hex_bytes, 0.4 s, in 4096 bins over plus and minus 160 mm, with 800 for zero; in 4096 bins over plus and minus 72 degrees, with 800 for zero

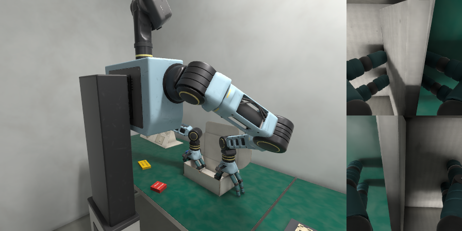R 258 501 774, 2 100 -3, -65 3 76, 112, tips 19 -66 131, 19 67 131, -19 66 131, -19 -66 131. L 110 508 950, -4 100 4, -64 -5 77, 37, tips 18 26 111, 19 -27 111, -19 -27 111, -19 27 111. Base. Camera 1337, 0 19 98, 100 2 0

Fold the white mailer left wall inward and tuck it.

8037FE7FF8008008001518008008008008008008008008008008008007FB8038027FC7FD801B188007D07EF8007FD80C80080C8018007E17E2800800800
